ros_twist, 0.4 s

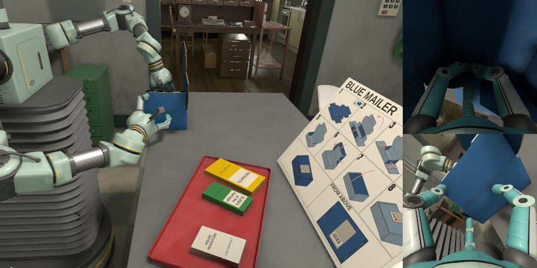R 504 -133 920, 20 98 1, 24 -4 -97, 93, tips 0 -54 147, 47 27 147, -48 27 146. L 565 106 858, 34 -3 -94, -80 -53 -27, 0, tips 0 5 145, 5 -4 145, -6 -11 145. Base. Camera 582 -1014 1308, 9 88 -47, 100 -8 4

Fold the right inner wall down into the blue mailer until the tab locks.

right_twist: {linear: {x: -0.023, y: 0.015, z: -0.033}, angular: {x: 0.03, y: 0.46, z: -0.06}}
right_gripper: {position: 0.106}
right_thumb: {thumb_x: 0.000, thumb_y: -0.014, thumb_z: 0.000}
right_index: {index_x: 0.010, index_y: 0.007, index_z: 0.000}
right_middle: {middle_x: -0.006, middle_y: 0.005, middle_z: 0.000}
left_twist: {linear: {x: 0.000, y: 0.000, z: 0.000}, angular: {x: 0.00, y: 0.00, z: 0.00}}
left_gripper: {position: 0.024}
left_thumb: {thumb_x: 0.000, thumb_y: 0.000, thumb_z: 0.000}
left_index: {index_x: 0.000, index_y: 0.000, index_z: 0.000}
left_middle: {middle_x: 0.000, middle_y: 0.000, middle_z: 0.000}
cmd_vel: {linear: {x: 0.000, y: 0.000}, angular: {z: 0.000}}
